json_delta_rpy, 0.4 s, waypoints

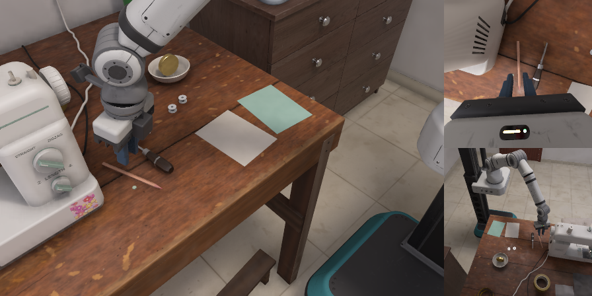R 544 -475 848, 8 -18 -98, -91 -41 0, 20. Camera 720 14 1351, -45 -54 -71, -75 66 -3

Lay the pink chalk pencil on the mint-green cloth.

{"arm": {"position": {"x": 1.0, "y": -10.0, "z": -35.6}, "rotation": {"roll": -0.7, "pitch": -0.7, "yaw": -3.4}}}
